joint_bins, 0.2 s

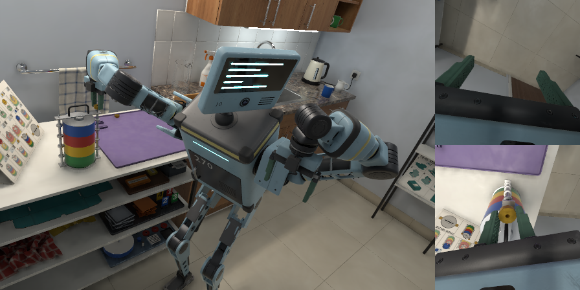R joints 149 0 80 114 -122 -86 -119, 240 -569 278, 0 0 -100, -6 100 0, 29. L joints 31 123 40 113 -41 108 -137, 305 341 425, 0 0 -100, 0 100 0, 110. Torso joints 386. Base. Camera 1034 492 921, -76 -41 -50, -56 80 20

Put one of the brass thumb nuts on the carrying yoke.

127 128 130 130 130 130 127 0 128 128 128 128 128 128 128 255 128 128 128 128
